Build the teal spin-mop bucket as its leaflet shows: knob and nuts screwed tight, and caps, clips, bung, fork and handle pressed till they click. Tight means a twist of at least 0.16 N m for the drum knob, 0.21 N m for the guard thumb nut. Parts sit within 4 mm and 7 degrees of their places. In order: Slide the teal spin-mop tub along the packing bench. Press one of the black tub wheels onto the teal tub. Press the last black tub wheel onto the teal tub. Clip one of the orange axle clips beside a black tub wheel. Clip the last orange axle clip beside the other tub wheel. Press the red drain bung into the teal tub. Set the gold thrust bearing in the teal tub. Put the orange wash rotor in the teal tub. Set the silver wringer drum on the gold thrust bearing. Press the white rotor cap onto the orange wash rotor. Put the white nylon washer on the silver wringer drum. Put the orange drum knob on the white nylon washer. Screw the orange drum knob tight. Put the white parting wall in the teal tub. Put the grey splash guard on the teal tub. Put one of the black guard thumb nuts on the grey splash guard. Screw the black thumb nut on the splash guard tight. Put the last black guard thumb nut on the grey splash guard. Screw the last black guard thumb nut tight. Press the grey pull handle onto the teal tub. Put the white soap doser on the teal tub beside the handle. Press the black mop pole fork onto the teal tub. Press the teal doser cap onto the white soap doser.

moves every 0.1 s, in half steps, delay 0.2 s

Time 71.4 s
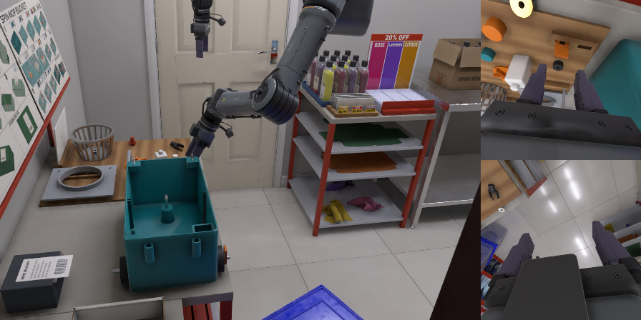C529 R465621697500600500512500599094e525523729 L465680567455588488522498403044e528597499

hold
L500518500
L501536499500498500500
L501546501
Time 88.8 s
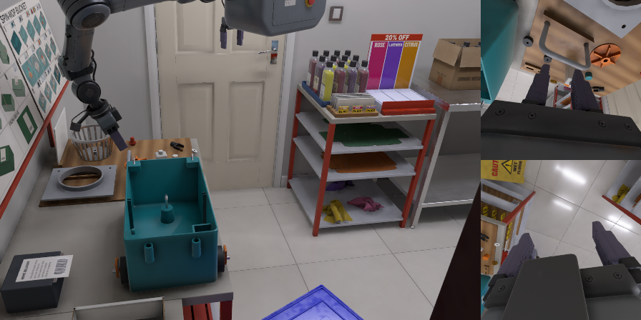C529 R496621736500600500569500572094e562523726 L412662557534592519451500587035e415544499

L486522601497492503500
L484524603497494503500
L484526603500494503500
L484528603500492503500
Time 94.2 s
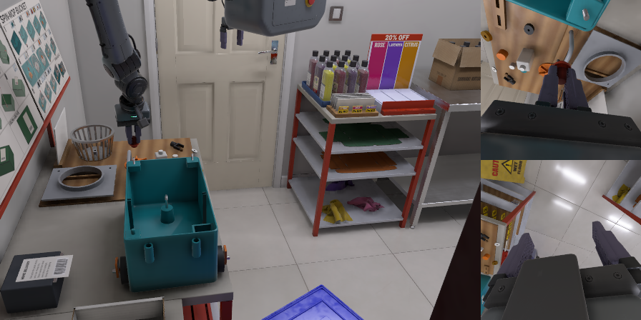C529 R496621736500600500569500572094e563523726 L425650541488595528408500460015e425515490

L519500435500474500500
L518504433500474500500
L521512422500472500500
L526520412500468500500
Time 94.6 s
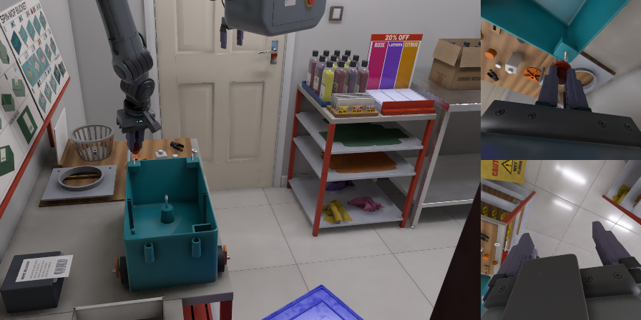C529 R496621736500600500569500572094e563523726 L430647525482595525419500441015e427509490

L528524405500466500500
L527524404500466500500
L526524409500466500500
L525524414499466501500
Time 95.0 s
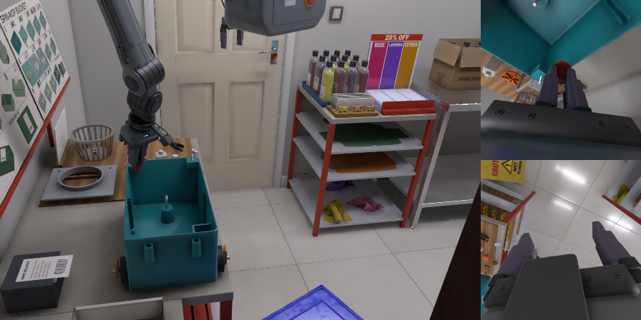C529 R496621736500600500569500572094e563523726 L435651505477595520436500423015e426514489

L525524416499468501500
L523528423500472500500
L517536441500478500500
L512542460499486501500
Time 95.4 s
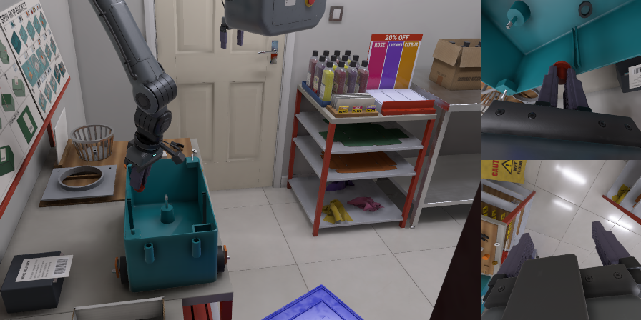C529 R496621736500600500569500572094e562523726 L440656485472595513458500409015e425525488

L506546476499492501500
L505548488499494499500
L502548493
L500548497
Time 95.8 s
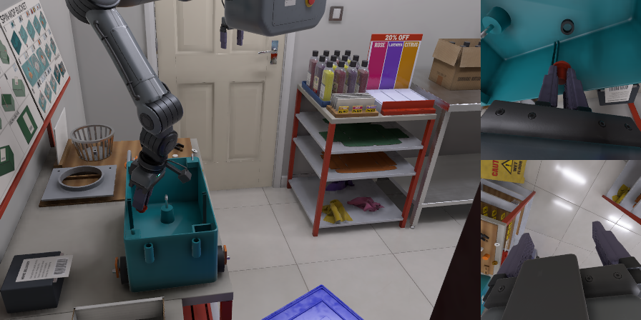C529 R496621736500600500569500572094e562523726 L443665476470595510469500405015e426539488

L500550500
L500550500
L499548501
L499546501
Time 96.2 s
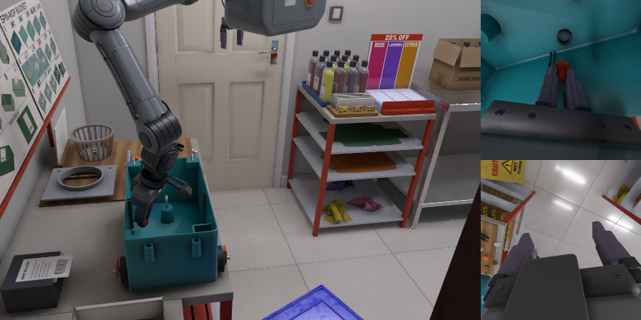C529 R496621736500600500569500572094e562523726 L443676475471595509470500405015e427549489

L500542500
L503536500
L500522500
L500506500
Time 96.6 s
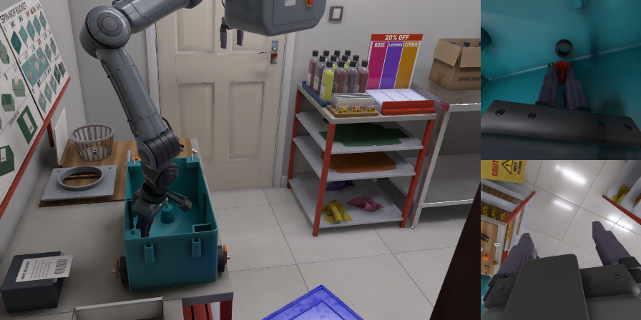C529 R496621736500600500569500572094e562523726 L443687475471595509470500405015e429558490

hold
hold
L499508499
L496518498501500501500
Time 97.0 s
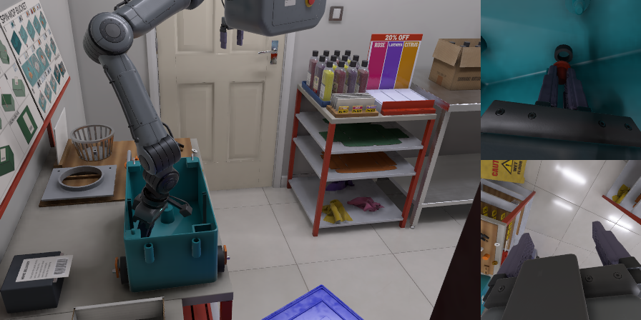C529 R496621736500600500569500572094e562523726 L443689475471595509470500405015e430561491

L499518499
L500514500
hold
L500502500
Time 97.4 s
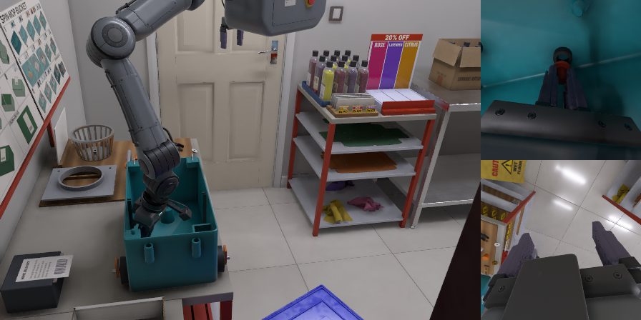C529 R496621736500600500569500572094e562523726 L443692474470595510470500405015e431564491

hold
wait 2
L500504500
L500508500
L500510500
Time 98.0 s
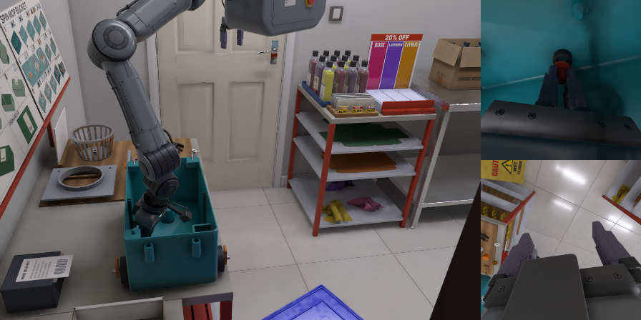C529 R496621736500600500569500572094e562523726 L443693474470595509470500405015e431564491

L500510500
L500510500
L499510501
L499510501
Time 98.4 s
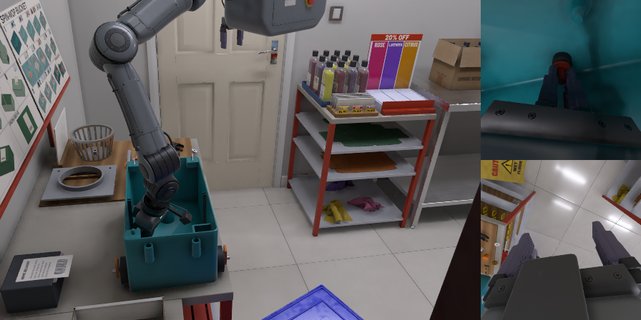C529 R496621736500600500569500572094e562523726 L443695474470595509470500405015e432566492

L497510500
L499514501
L499518501
L499522501
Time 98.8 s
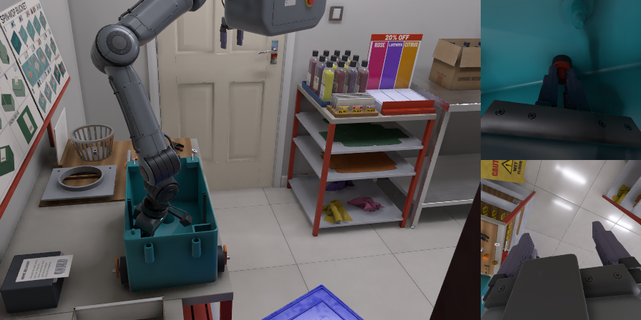C529 R496621736500600500569500572094e562523726 L443697474470595510470501405015e433567492

L499524501
L499528501
L501500501500500500500
L500500500499500499500
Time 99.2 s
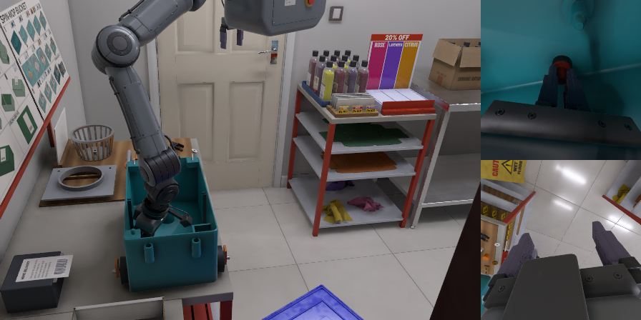C529 R496621736500600500569500572094e562523726 L443697474470595510470501405015e433568492

L500500500
hold
hold
hold
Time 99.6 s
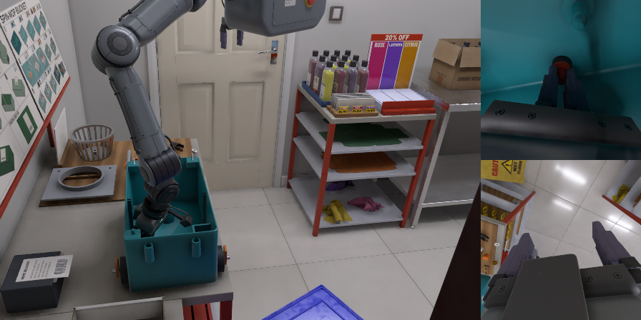C529 R496621736500600500569500572094e562523726 L443697474470595510470500405015e433568492

L500500500500500500510
L497500500
L497500500499500499500
hold
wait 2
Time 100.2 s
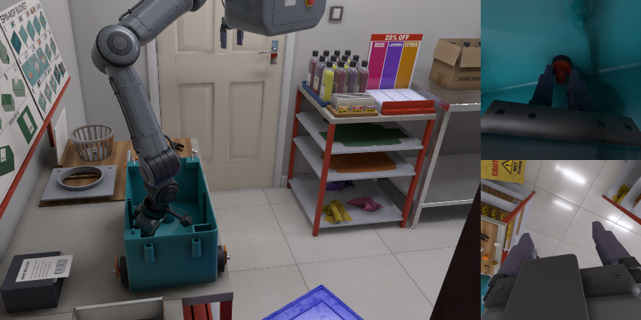C529 R496621736500600500569500572094e563523726 L443697474470595509470500405025e433567492

L500500500
hold
hold
L499500501
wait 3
L506486497
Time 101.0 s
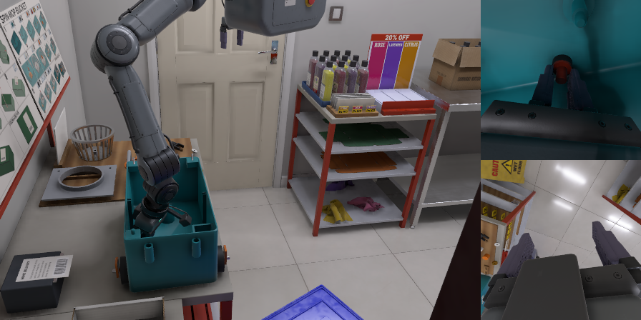C529 R496621736500600500569500572094e562523726 L443697475471595509470500405025e432567492

L510470496
L513456494501500501500
L514448495
L510438496
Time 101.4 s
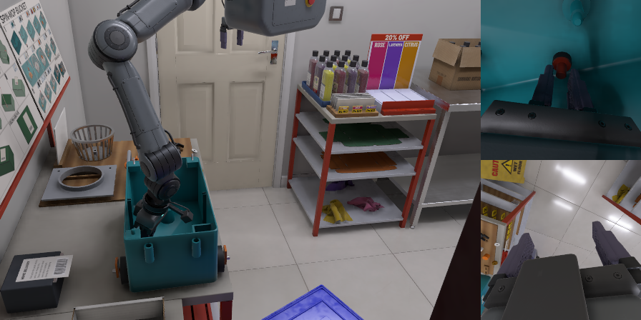C529 R496621736500600500569500572094e562523726 L444692474470595509470500405025e432565491

L503432500
L500430500
L500432500
L500432500
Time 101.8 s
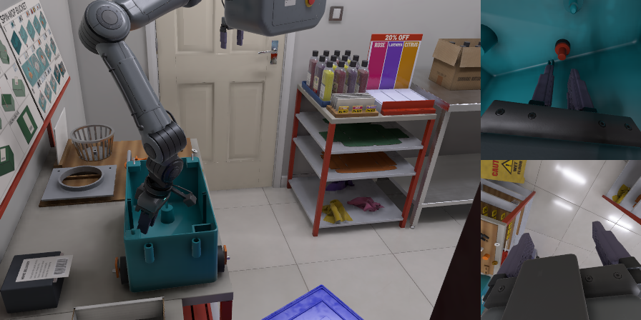C529 R496621736500600500569500572094e562523726 L446678474470595510470500405025e429554489

L499432501
L500430500
L500430500
L500442500
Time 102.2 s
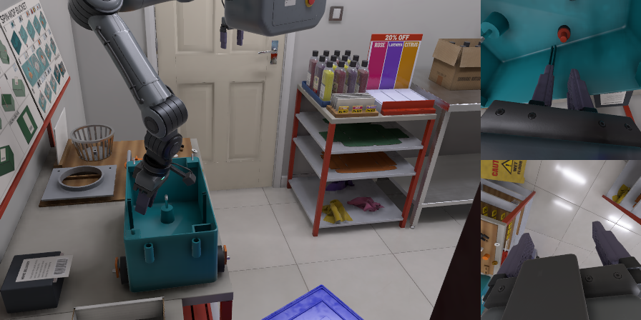C529 R496621736500600500569500572094e562523726 L446663474470595510470500405025e426540487

L500460500
L501478501
hold
hold
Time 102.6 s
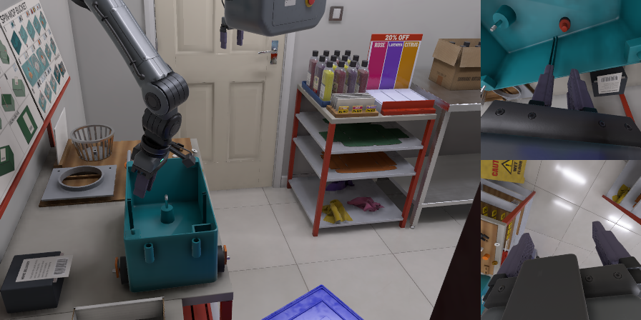C529 R496621736500600500569500572094e562523726 L446651474470595510470500405025e425529488

hold
B500499499
B502491490
B504477473
L503504506 B506463456
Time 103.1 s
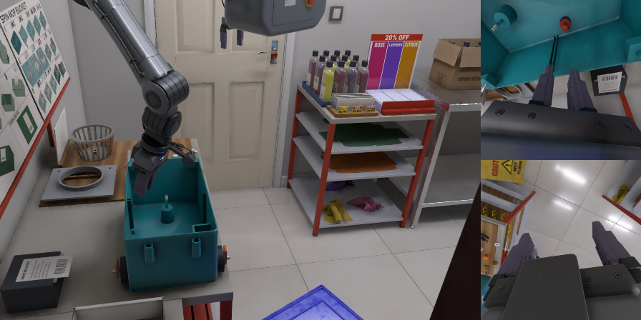C529 R496621736500600500569500572094e563523726 L446651474470595510470500405025e425528488

B507454445
R501500501 B508450441
B507453444
B506462454
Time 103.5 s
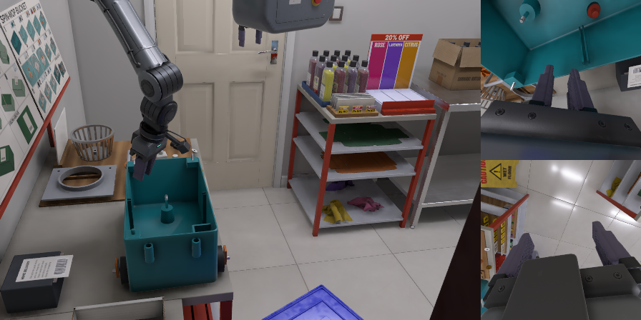C529 R522621751500600500577500564094e587523733 L441651497472595514459501409025e422528513

B504476471
B501491489
hold
hold
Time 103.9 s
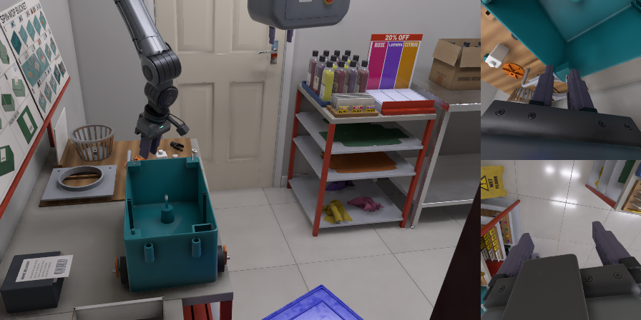C529 R556620765500600500585500552094e617523738 L439651525474595517446501416025e422528544

hold
hold
hold
L501500504500498500525
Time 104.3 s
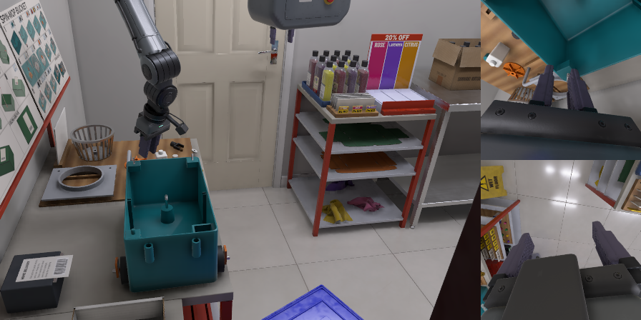C529 R555621764500600500585500552094e617523737 L439651524474595517446501416025e422528543

L512504522500492500500
L523508544501486501500
L533512564500480503500
L541514576500476503500
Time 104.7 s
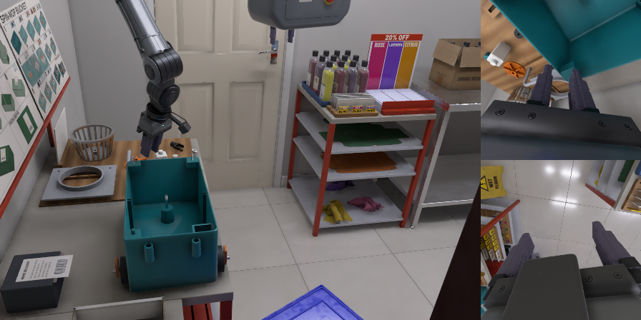C529 R555621764500600500585500552094e617523737 L441652528473595516450500413035e422528544

L541516576501474501500
L537518571501476501500
L534524569500478503500
L536532570501478504500
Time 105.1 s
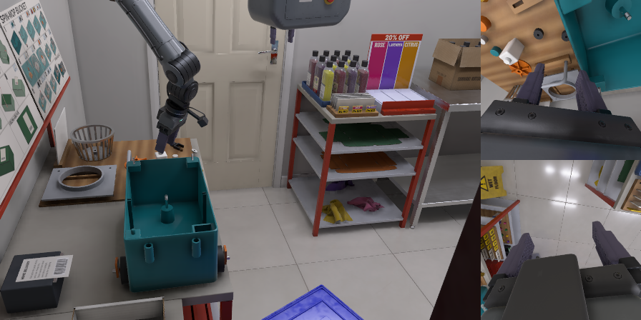C529 R556621764500600500585500552094e617523737 L449655544469594511467500406050e422533543

L539544570501476501500
L539552570501476501500
L536558570500476503500
L537560569500478503500
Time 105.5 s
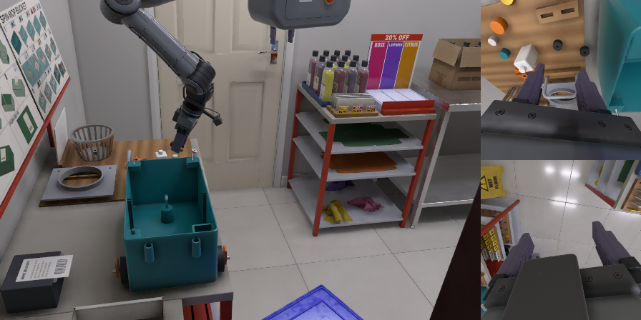C529 R556621764500600500585500552094e617523737 L458663559465594506484500401050e424548544

L536560567500478503500e531598534
L536560567500478503500
L533556564500478503500
L532552557499480501500
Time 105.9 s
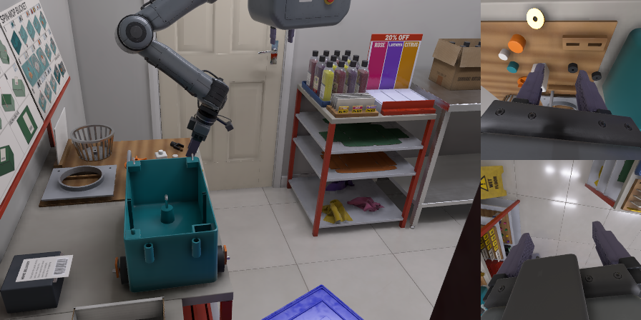C529 R556621764500600500585500552094e617523737 L466677574463593499502500400050e430570549

L526540547499484501500
L518528532500490500500
L511514515500496500500
L501504501500498500500
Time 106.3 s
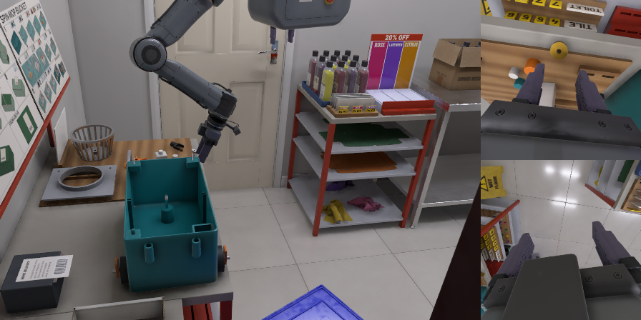C529 R556621764500600500585500552094e617523737 L473687586462592494516500401050e438585556

hold
hold
hold
hold
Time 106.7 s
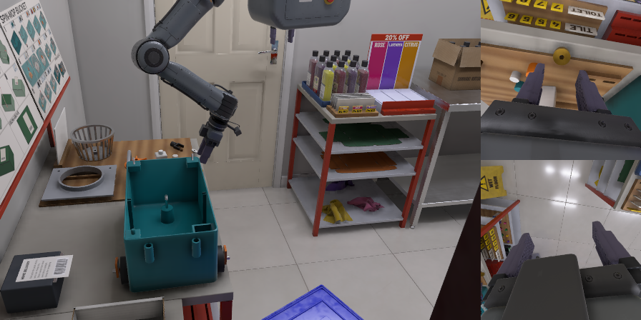C529 R556621764500600500585500552094e617523737 L473688587462592493517500401050e439587556

L497518500
L494536500
L493544498501498499500
L492544500
L493540498499498499500
